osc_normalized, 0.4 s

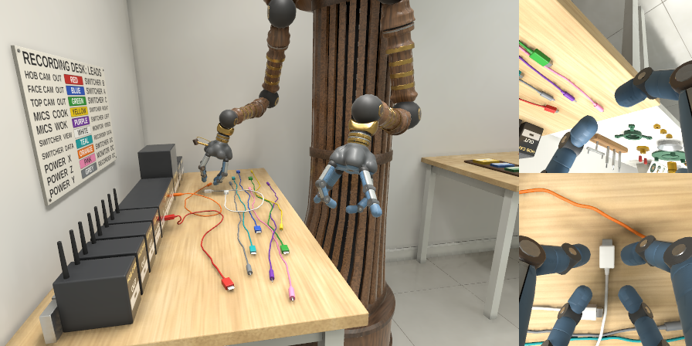R 405 -399 67, 27 -21 -94, -96 -14 -24, 51, tips 0 -36 179, 36 0 179, 0 35 179, -36 0 179. L 507 328 130, 43 0 -91, -78 51 -37, 33, tips 0 26 163, 143 0 160, 0 -26 163, -144 0 159. Base. Camera 1197 727 436, -68 -69 -25, -71 71 -3

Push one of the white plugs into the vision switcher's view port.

[0.037, -0.029, -0.051, 0.000, 0.000, 0.000, 0.48, 0.000, 0.000, 0.000, 0.000, 0.000, 0.000, 0.000, 0.000, 0.000, 0.000, 0.000, 0.000, 0.000, 0.000, 0.000, 0.000, 0.000, 0.000, 0.66, 0.000, 0.000, 0.000, 0.000, 0.000, 0.000, 0.000, 0.000, 0.000, 0.000, 0.000, 0.000, 0.000, 0.000, 0.000]
